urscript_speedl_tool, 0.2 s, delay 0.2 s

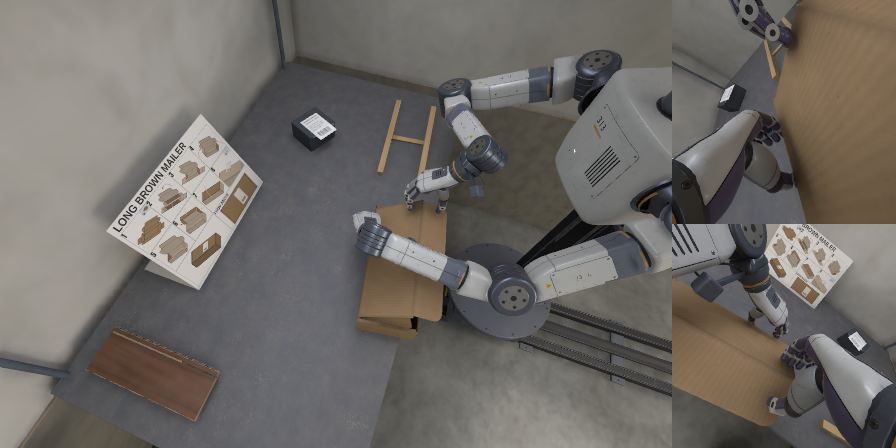R 243 816 530, -1 99 -14, -98 2 20, 59, tips 15 9 124, 21 84 125, 4 81 125, -13 84 121, -27 86 109. L 87 917 489, -13 99 3, -13 1 -99, 59, tips 15 -10 125, 21 -84 125, 4 -83 125, -13 -84 122, -27 -86 109. Base. Camera 982, 0 86 50, 100 0 0

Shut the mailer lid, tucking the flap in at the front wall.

speedl(in_tool([-0.006, 0.030, 0.040, -0.38, 0.01, -0.05]), a=5) # right
rq_move(126) # right
set_thumb([0.003, 0.005, -0.001]) # right
set_index([0.000, 0.000, 0.000]) # right
set_middle([0.000, 0.000, 0.000]) # right
set_ring([0.000, 0.000, 0.000]) # right
set_little([0.000, 0.000, 0.000]) # right
speedl(in_tool([0.000, 0.000, 0.000, 0.00, 0.00, 0.00]), a=5) # left
rq_move(99) # left
set_thumb([0.000, 0.000, 0.000]) # left
set_index([0.000, 0.000, 0.000]) # left
set_middle([0.000, 0.000, 0.000]) # left
set_ring([0.000, 0.000, 0.000]) # left
set_little([0.000, 0.000, 0.000]) # left
set_base([0.000, 0.000, 0.00])
